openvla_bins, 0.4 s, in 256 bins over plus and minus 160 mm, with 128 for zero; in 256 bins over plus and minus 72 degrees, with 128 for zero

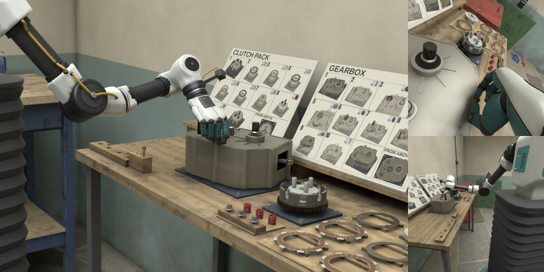R 35 24 1706, 8 95 30, 54 21 -81, 4, tips 16 33 107, 18 58 108, 7 45 63, -10 42 56, -21 42 51. Base. Camera 534, 3 -97 -23

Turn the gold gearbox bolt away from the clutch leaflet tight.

128 128 127 124 46 112 15 129 129 127 128 129 128 128 126 134 128 128 131 128 127 130 128 128 128
